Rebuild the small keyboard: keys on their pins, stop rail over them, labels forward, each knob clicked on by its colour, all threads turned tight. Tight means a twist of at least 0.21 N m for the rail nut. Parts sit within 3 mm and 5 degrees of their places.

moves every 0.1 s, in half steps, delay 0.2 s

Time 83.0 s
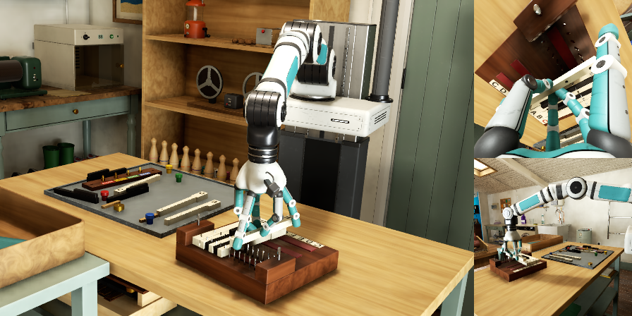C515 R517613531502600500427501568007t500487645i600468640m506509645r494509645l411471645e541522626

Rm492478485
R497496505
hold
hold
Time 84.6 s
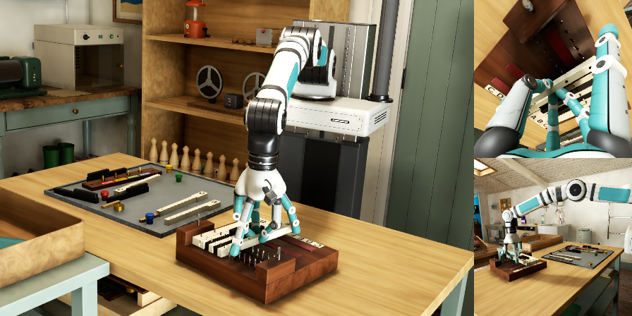C515 R517618531500600501430499571007t500487645i600468640m507509645r494509645l411471645e541525626

R498502504500498500500
R500500504
Rm493479486r507478485
hold
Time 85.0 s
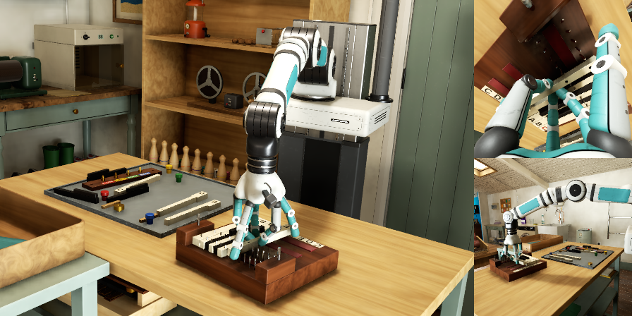C515 R517619532500600501429499570007t500487645i600468640m507509645r494509645l411471645e541526626

Rt500519487m494487492r506486491
Rt500505497m499496498r501496498
R498500504t500499500m501500500r499500500
Rm501500500
R501496503t500500499m501500499r500500499
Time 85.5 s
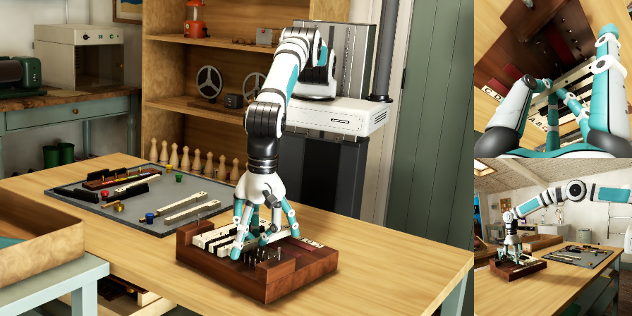C515 R517619532500600501429499570010t500485646i600468640m507510646r493510646l411471645e541526626

R501492503t500500499m501501499r500501499
R500486504t500499499m501502499r499502499
R498480504m501501500
R497470505m501501500
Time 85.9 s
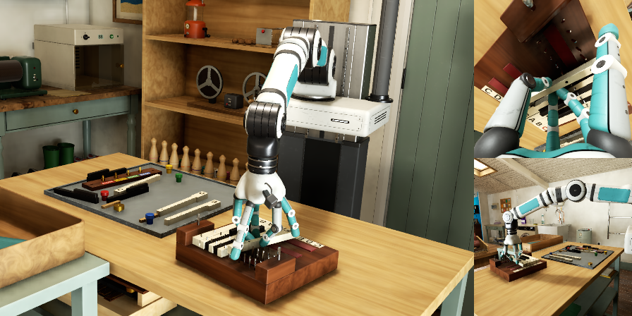C515 R517618532500600501429499570013t500484646i600468640m508511645r493511645l411471645e541525626

R493456514i503499498m502502501r498502501l494498497
R482446531t500499501i506498495l487496492
R464454560500496500500m501502501r498502501l484494490
R449468584500494500500t500499501m501502501l485495490
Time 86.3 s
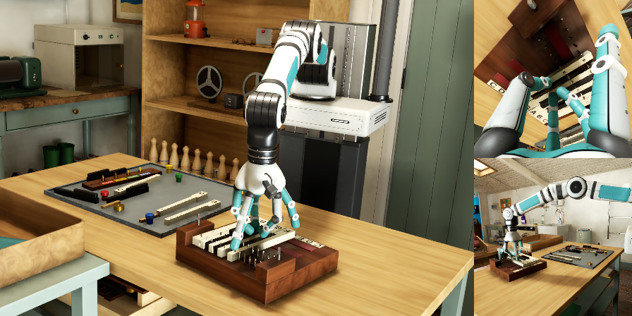C515 R516611533500600501429500570016t500483645i601467639m509512646r491513645l408471644e541516628

R442480594500494500500i510496491r499501501l489496491
R442488594500494500500l493498494
R445494593500494500500l496499496
R444496595500494500500i506498495
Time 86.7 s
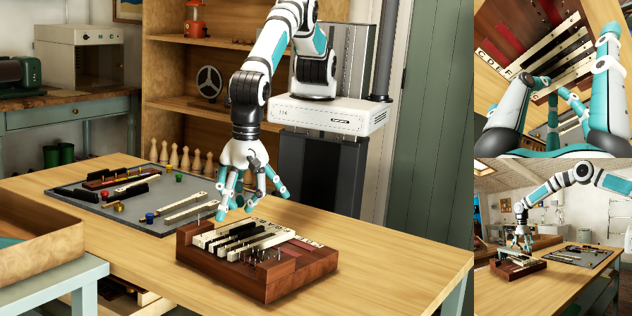C515 R505605551500600501426500567020t500482646i605466636m510514646r490514646l391465633e536497639

R442498594500494500500i503500498
R442500594i504499496
R444506595502496501500i502500498
R445514593502494501500i502499498
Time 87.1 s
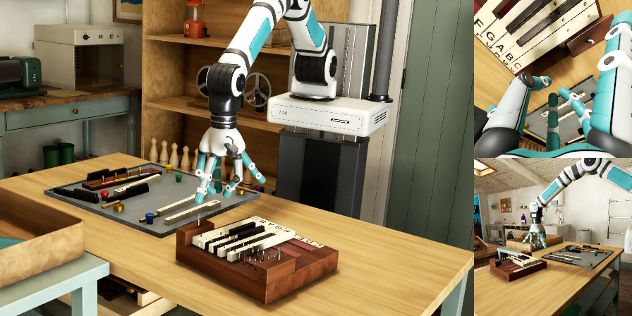C515 R491605574500600500423500564020t500482646i611464631m511514646r489515647l391465633e531487650

R444524591500494500500i503499497
R448536583500494500500
R458556571i501500498
R470568552500498500500
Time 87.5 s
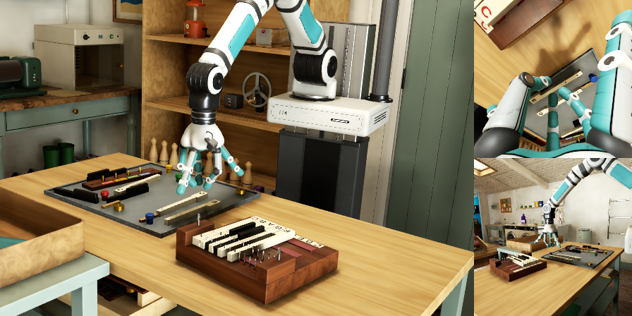C515 R479610593500600500420500560020t500482646i612464630m511514647r489515647l391465633e525483658

R483562530i502499498
R495544511i502499498
R498522504
Ri502499498
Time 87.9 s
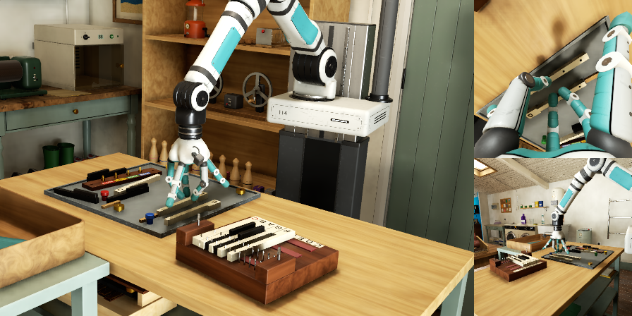C515 R475623600501600500420501560020t500482646i610464632m511514647r489515647l391465633e520488656

Ri503499497
R502496501
R502498501i501500499
Ri501500499
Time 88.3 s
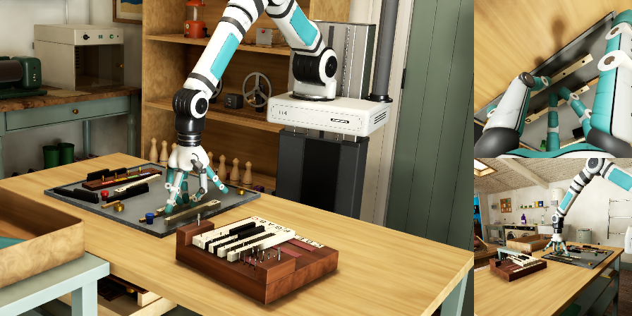C515 R475624601500600500420500560020t500482646i612463630m511514647r489515647l391465633e519489656

R502500501
Ri502499498
hold
R500498500
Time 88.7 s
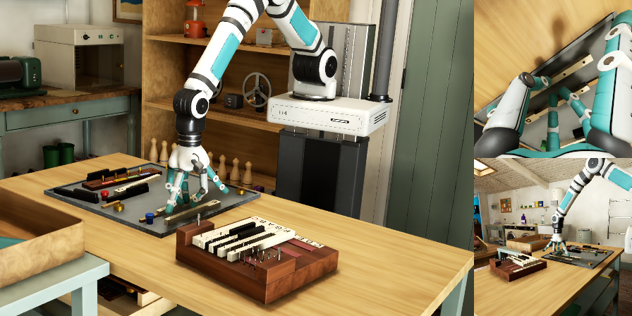C515 R475625600500600500420500560020t500482646i611464631m511514647r489515647l391465633e519489656

Ri501500499
hold
R501506503
R501518503500498500500
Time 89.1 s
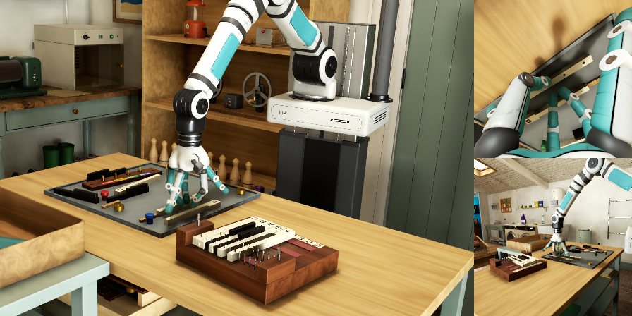C515 R475625600500600500420500560020t500482646i612464630m511514647r489515647l391465633e519489656

R501524503i502499498
R501524503
R501516503
Ri501500499
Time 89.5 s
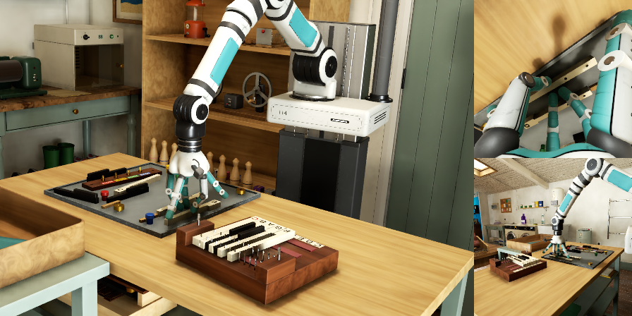C515 R475629600500600500419500559020t500482646i612463630m511514647r489515647l391465633e518492654

hold
hold
R499502502t500502500m499498500r501498500
R499504502t500504500m497496500r503496500
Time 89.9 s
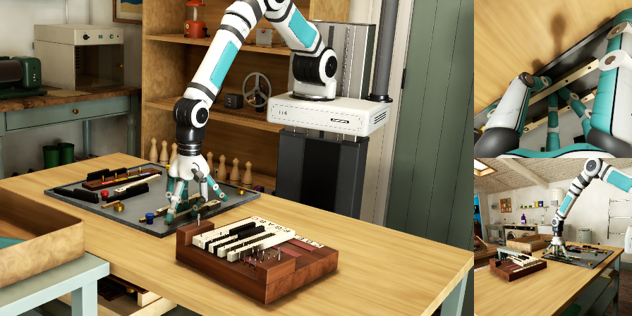C515 R475630600500600500419500559020t500482646i611464631m511514647r490515647l391465633e518492654

Rt500504500r503496500
Rt500504500m497496500r503496500
R501498503t500499500m499499500
R501498503t500511494i500500499m494492494r506491494l497499498
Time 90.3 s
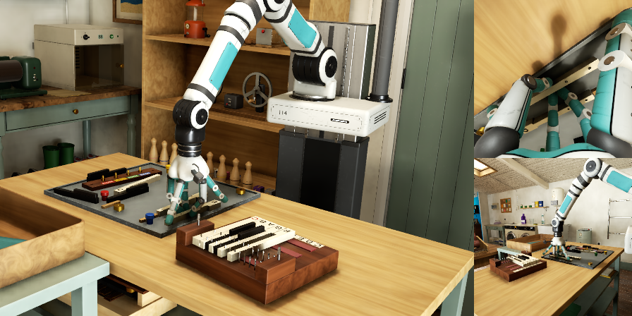C515 R475631600500600500419500559013t500485647i611464631m508512647r492511648l391465633e518492654

R501492503t500521486i497501502m489484487r511484487l500499500
R501486503t500529478i495502504m485479481r515479481l504501503
R499478502i495502504m487480483l506502505
R500468500i496501503m487480484l506502505
R502452501t500527480i498500501r513479483l506502505
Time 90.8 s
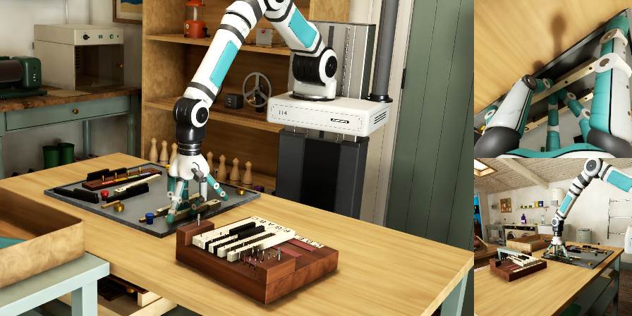C515 R475628600500600500419500559008t500487645i603467638m506510645r494510646l393465635e518491655

R504440496i499500500l506502505
R515428478500502500500
R527426458
R540438437500504500500
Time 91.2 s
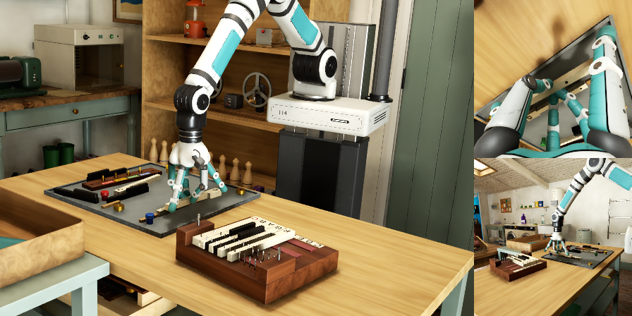C515 R476618599500600500419500559008t500487645i597468642m506510645r494510646l399467639e523485658

R547454427
R551468420500504500500
R551480418500504500500
R552488417501504498500i504499497m488479484r512478483
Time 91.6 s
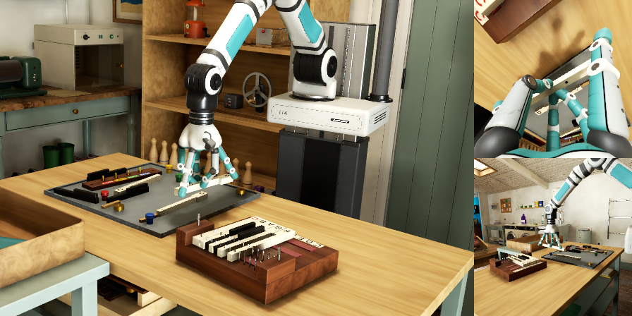C515 R486605582500600500421500561008t500487645i595469643m506510645r494510646l401468640e529484654

R552492417499504497500
R554496417498504499500
R554498417498504499500
R552500417498506499500
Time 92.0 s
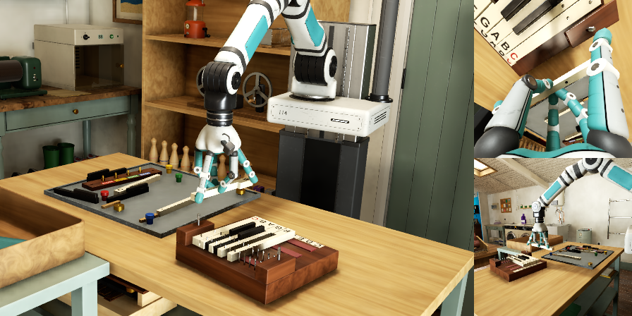C515 R498604563501600501423500564008t500487645i595469643m506510645r494510646l401468640e534491645

R551502418
R551506418498504499500
R551508418498504499500m489479484r512478482
R549516424500504500500
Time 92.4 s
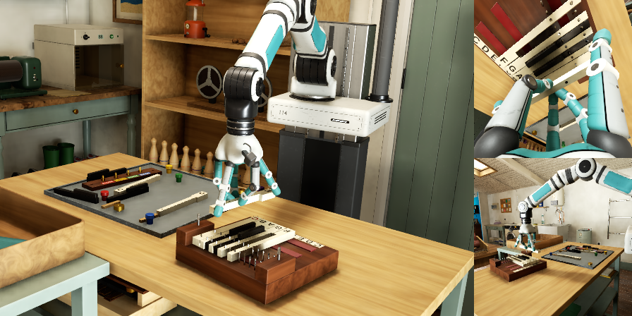C515 R510605545501600500425500567008t500487645i595469643m506510645r494510646l401468640e538504635

R542522434500504500500
R528530456
R514532480
R503520495
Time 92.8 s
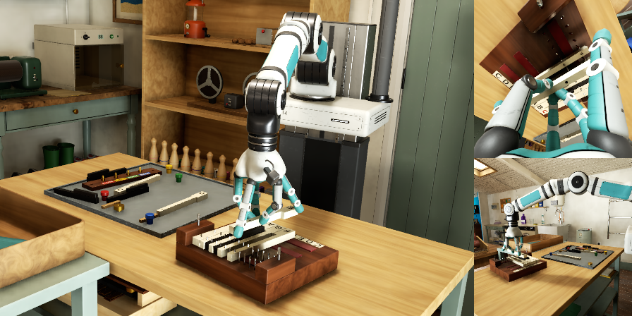C515 R519610530501600501427500569008t500487645i595469643m506510645r494510646l401468640e542523626

Rm490479484r511478482
R498498504498500499500
hold
hold
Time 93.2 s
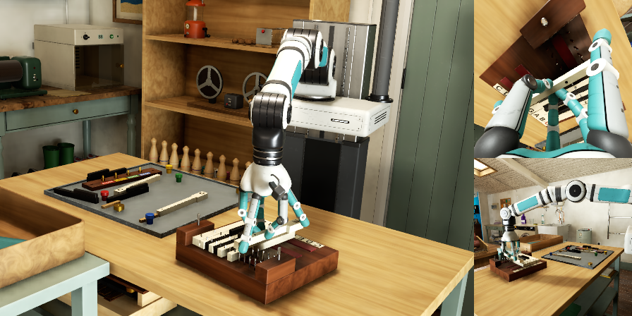C515 R520613529501600500427501569008t500487645i595469643m506509645r494509646l401468640e542526625

hold
hold
Rm491479485r510477483
R497496505
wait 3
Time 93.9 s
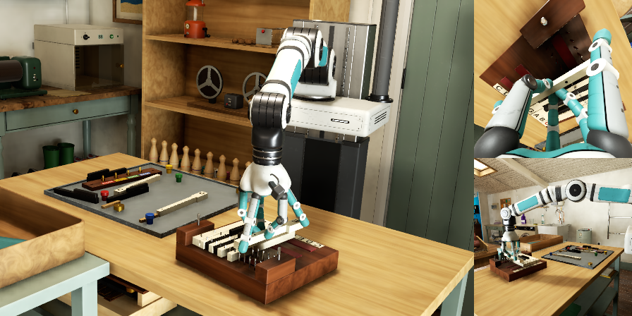C515 R519613529501600500427501569008t500487645i595469643m507509645r494509646l401468640e542525625

R501500503500502500500
R501504503503506499500
R501506503503506499500
R499508502500504500500
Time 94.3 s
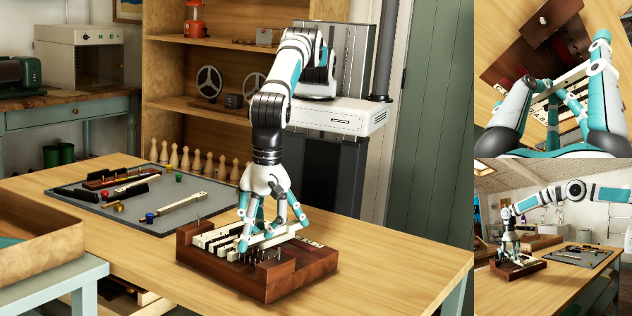C515 R519614529502600501429500571008t500487645i595469643m507509645r494509646l401468640e542527625

R501506503
R500506504
R500504504
R500506504
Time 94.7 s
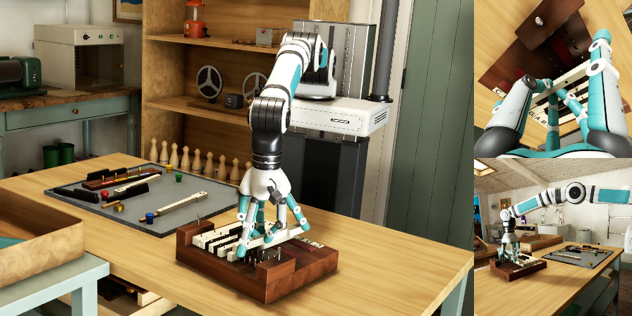C515 R520616529501600501430500571008t500487645i595469643m507509645r494509646l401468640e542529625

R500504504m492478485r509477483
R498504504
R499504502
hold
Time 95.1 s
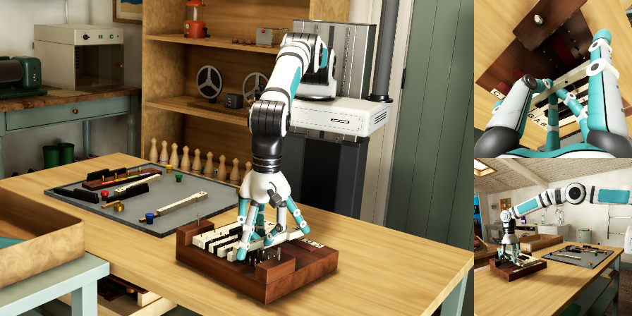C515 R519617529501600501430500571008t500487645i595469643m507509645r494509646l401468640e542529625

hold
R500500504t500523484m492484489r509482487
Rt500509495i502499499m497493496r503492496
Rt500499500i501500500m501500500r499500500
Rr499501500
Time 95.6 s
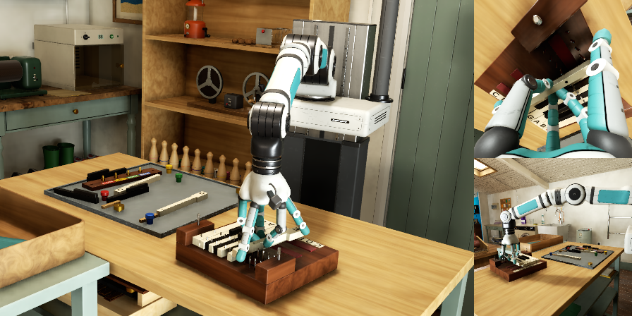C515 R519618529501600501430500571008t500487646i594469644m507510645r494509646l401468640e542530625

R501496503m501501500
R501492503t500500499r499501500
R501482503t500498499i504498497m502503500r498503500l498499498
R497472505r497502500
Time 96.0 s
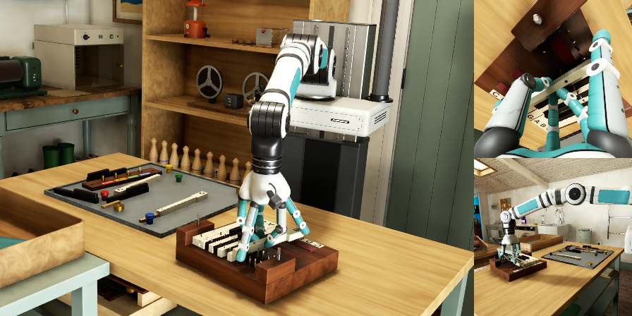C515 R520618529501600501430500571013t500484646i594470644m508511646r493511646l401468640e542530625

R489458513500502500500
R475452523500506500500t500500501i506498496m501501500r498502500l493498495
R451458541500514500500t500500501i510497493l491497493
R429472559500522500500t500499501i516495488m501501501l491497493
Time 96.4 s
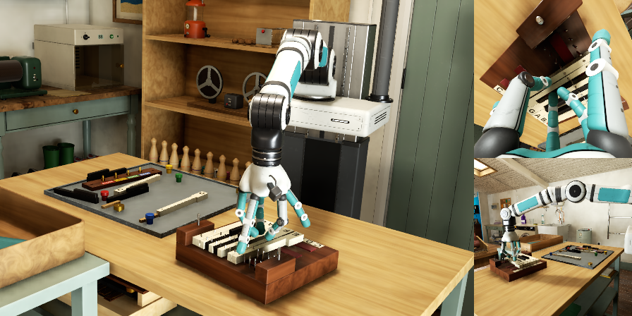C515 R517610531501600501431500573018t500482645i594469644m509514646r490514646l398467638e541522626

R417480568500524500500i513496490r500501501l493498494
R415484569500524500500m501501501
R415490568500524500500
R417492568500524500500
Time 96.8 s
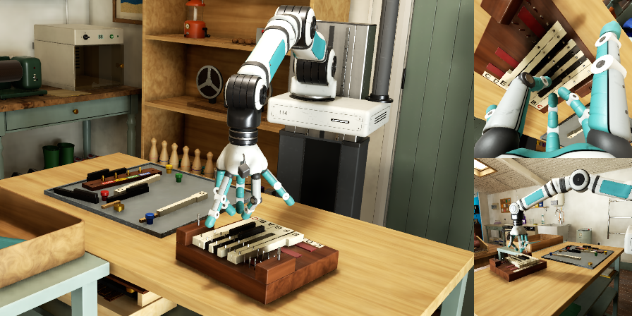C515 R500605544502600501445500583020t500482646i605466636m510514647r489515647l389464631e534508634

R417494568500524500500l499500499
R415494568499526502500
R415494568501526503500
R415494568502524501500l498499498
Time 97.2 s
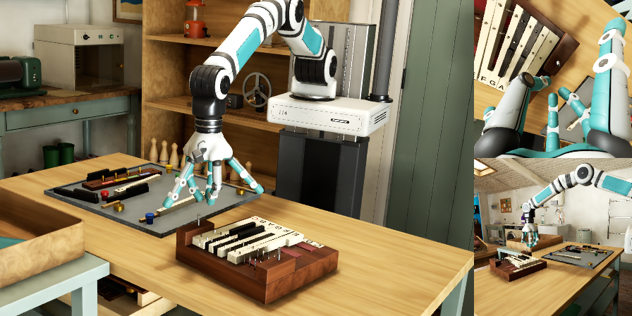C515 R482604559502600500462501592021t500482646i605466636m510514647r490515647l388464630e526501642

R417496568500524500500
R417498568500524500500
R417498568502524501500l499500499
R415498568502524501500
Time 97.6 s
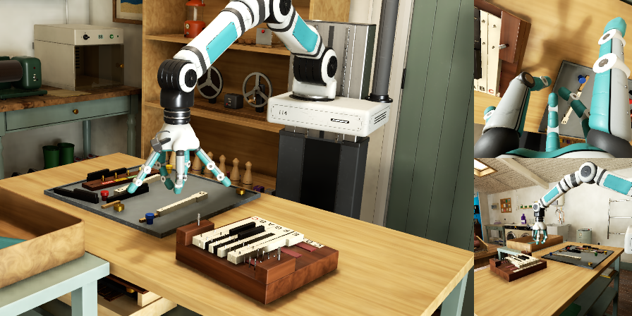C515 R465604571501600500478501597021t500482646i605466636m510515647r490515647l387463629e518499648

R415500568499524502500
R417502568499526502500
R417502568500524500500
R418502567502524501500
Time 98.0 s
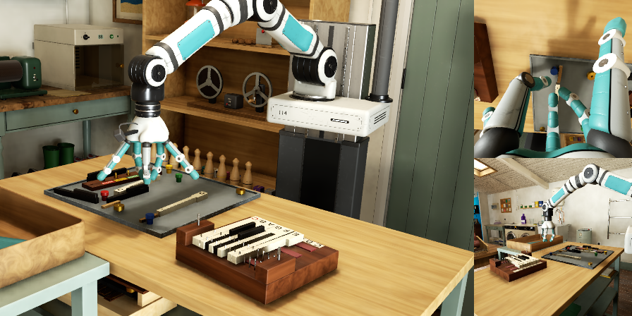C515 R444604588501600500499500600021t500482646i605466636m510515647r490515647l387463629e509500655

R418504567501524503500
R418506567499524502500
R418510567500524500500
R418514567502524501500
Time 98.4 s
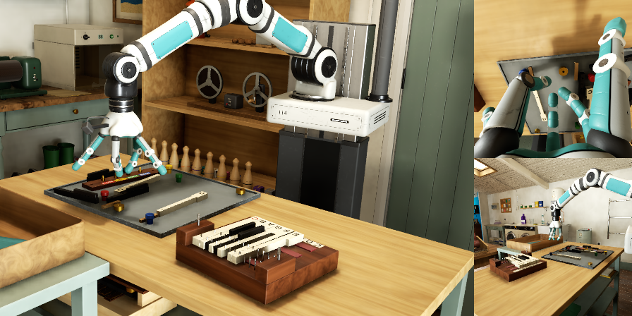C515 R426605602501600500517500598021t500482646i605466636m510515647r490515647l387463629e500504661

R418518567501524503500
R422524564499524502500
R429536559499522502500
R439548550502518501500
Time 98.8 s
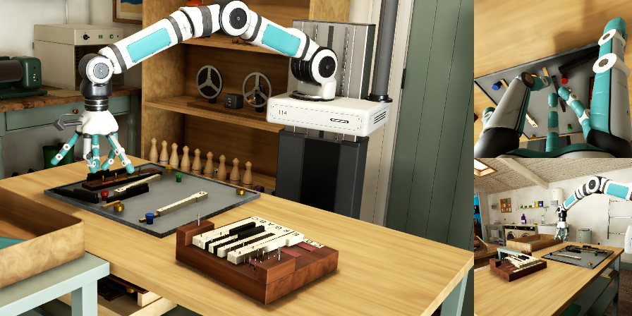C515 R408610617500600500535500594021t500482646i605466636m510515647r490515647l387463629e491515667

R464550532502512501500
R487544513
R499522502
R502506501499500502500
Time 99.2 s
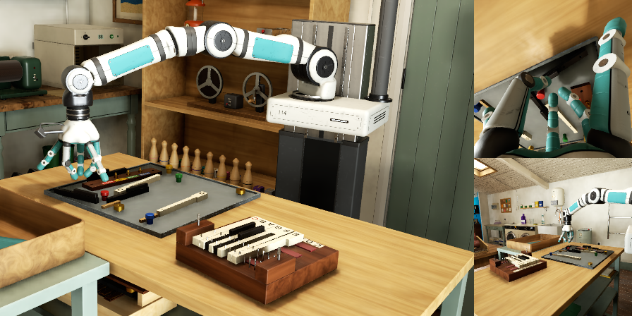C515 R398621624501600500544499590021t500482646i605466636m510515647r490515647l387463629e485529669

hold
hold
hold
hold
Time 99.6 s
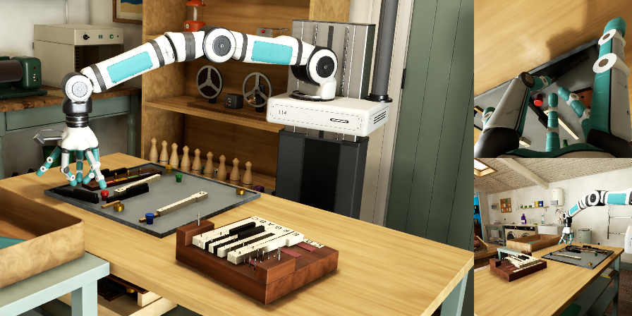C515 R398622624500600500544500590021t500482646i605466636m510515647r490515647l387463629e485530669

R504496500
R507496499
hold
hold
hold
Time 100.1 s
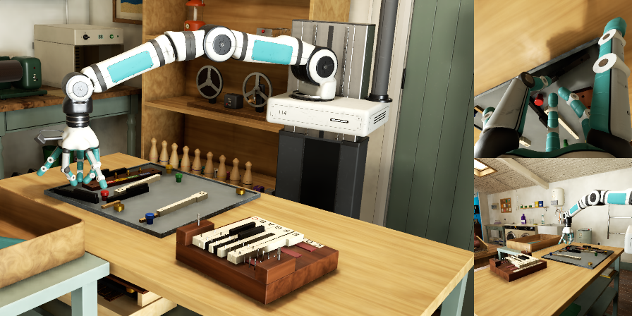C515 R399622624500600500544500590021t500482646i605466636m510515647r490515647l387463629e485529669

R503510499
R504522497
R503524499500502500500
R504520502
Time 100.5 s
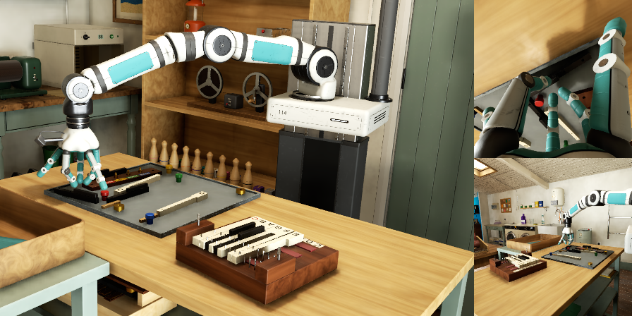C515 R399625623500600500544500590021t500482646i605466636m510515647r490515647l387463629e485531669

R504512502
hold
hold
hold
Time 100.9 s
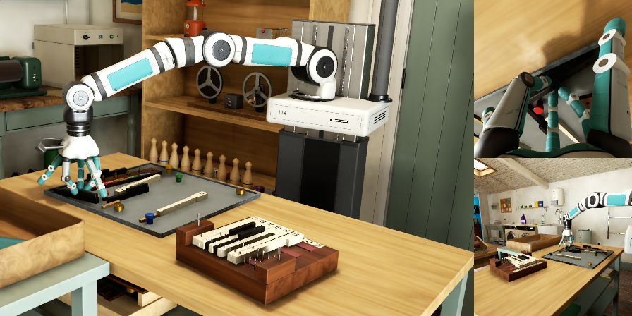C515 R399627623500600500545500589021t500482646i605466636m510515647r490515647l387463629e485533669

R502498501t500503500i507498493m498497500r502496500
R502502501t500505500m497496500r503495500
Rm497496500
Rt500505500m497495500r504495499
Rt500505500m497495500r504495499
R504496502t500501499m499499499r501498499
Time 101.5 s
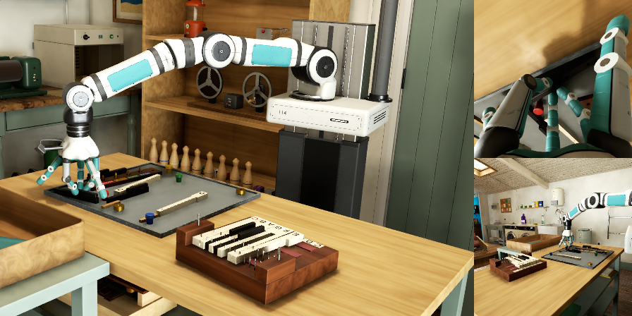C515 R399628623500600500545500589012t500486647i608465634m508511647r492511647l387463629e485534668

R504492502t500512493i503499497m493491493r506491493l503501503
R502486501t500522483i501500500m488483485r512483485l506502505
R502476501t500529477i497501502m484478480r516478480l506502505
R502466501i495501504m485479482r515479482l506502505
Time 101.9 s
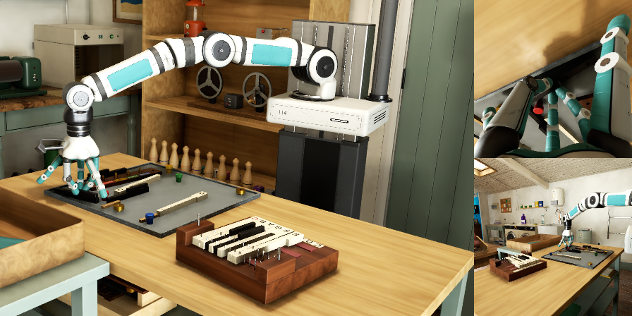C515 R399627623500600500545500589007t500488646i608465634m506509646r493509646l389464631e485533669

R505450498500498500500t500527479i494502505m486479482l506502505
R513438495500496500500t500526480i494502505l506502505
R533432478500490500500l506502504
R555434460500484500500l506502504
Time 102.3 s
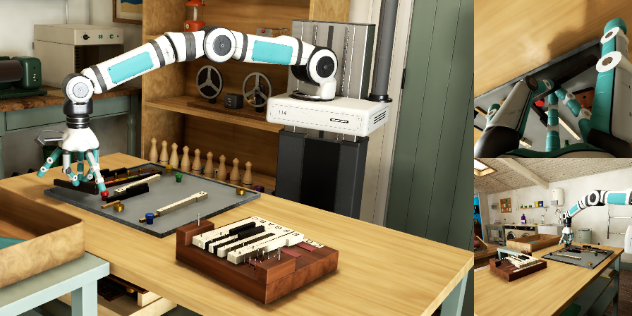C515 R400617623500600500543500590006t500489645i602467638m506509646r494509646l396466637e486525669

R570446448500480500500l506502504
R577460442500476500500l507502504
R583472441500476500500
R581476440498474499500
